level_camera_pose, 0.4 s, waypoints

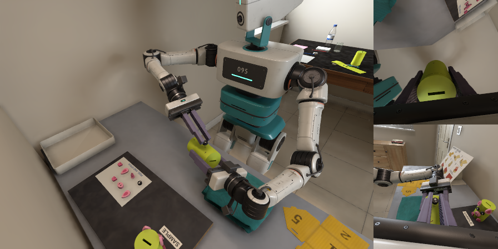R 37 439 472, 47 42 -78, -86 3 -51, 16. L 29 523 484, -50 14 85, -82 -37 -42, 69. Base. Camera 715, -3 62 78, 100 5 0
R509610368547542422414503449016 L507631371450514585418463458069 B500500500

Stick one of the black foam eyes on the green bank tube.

R508615368550542424415509449015 L507631371450514585418462458065
